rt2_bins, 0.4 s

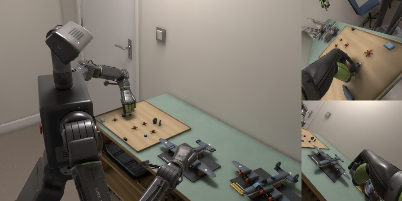R 440 -134 159, 45 46 -76, 55 53 65, 0, tips 21 44 80, 18 48 124, 6 44 74, -10 40 66, -22 38 59. L 372 546 22, -1 -3 -100, -7 100 -3, 16, tips 15 -25 124, 15 -70 125, 7 -44 74, -10 -40 66, -21 -39 59. Base. Camera -28 -1123 969, 28 85 -45, 95 -31 1

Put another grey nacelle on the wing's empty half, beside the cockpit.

0 128 128 128 128 128 128 255 128 128 128 128 128 128 128 128 128 128 128 128 128 128 128 128 128 128 128 128 128 237 128 124 128 128 132 128 128 128 128 128 128 128 128 128 128 128 128 128
